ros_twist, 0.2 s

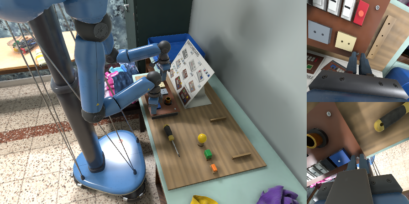R 303 -125 869, 0 0 -100, -33 -94 0, 13. L 432 139 880, 0 0 -100, -16 99 0, 13. Base. Camera 111 -872 1681, 18 70 -69, 97 -24 0

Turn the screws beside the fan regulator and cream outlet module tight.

right_twist: {linear: {x: 0.000, y: 0.000, z: -0.021}, angular: {x: 0.00, y: 0.00, z: 0.10}}
right_gripper: {position: 0.013}
left_twist: {linear: {x: -0.002, y: 0.000, z: -0.002}, angular: {x: -0.02, y: 0.00, z: 1.93}}
left_gripper: {position: 0.013}
cmd_vel: {linear: {x: 0.000, y: 0.000}, angular: {z: 0.00}}
